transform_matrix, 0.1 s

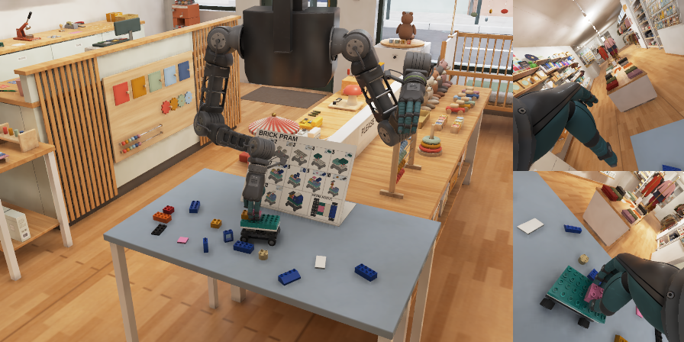R 396 -19 103, -13 -9 -99, 99 3 -13, 26, tips 15 26 124, 24 67 126, 6 67 125, -10 42 56. L 449 437 467, 34 -1 -94, -94 0 -34, 96, tips 15 12 123, 21 -106 124, 4 -106 125, -13 -107 122. Base. Camera 1817 449 959, -86 -28 -42, -30 95 -2
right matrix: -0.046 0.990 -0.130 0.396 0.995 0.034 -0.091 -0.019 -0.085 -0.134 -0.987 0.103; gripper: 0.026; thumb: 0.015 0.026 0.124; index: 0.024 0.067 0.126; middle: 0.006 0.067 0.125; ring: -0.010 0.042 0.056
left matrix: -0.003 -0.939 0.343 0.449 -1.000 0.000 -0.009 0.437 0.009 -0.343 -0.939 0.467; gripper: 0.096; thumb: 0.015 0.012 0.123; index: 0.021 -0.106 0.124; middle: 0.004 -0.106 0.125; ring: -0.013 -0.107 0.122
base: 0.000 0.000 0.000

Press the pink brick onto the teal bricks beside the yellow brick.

right matrix: -0.043 0.998 -0.056 0.392 0.999 0.043 -0.006 -0.021 -0.003 -0.056 -0.998 0.101; gripper: 0.011; thumb: 0.018 0.055 0.114; index: 0.022 0.051 0.120; middle: 0.006 0.053 0.120
left matrix: -0.003 -0.940 0.342 0.449 -1.000 0.000 -0.009 0.437 0.009 -0.342 -0.939 0.467
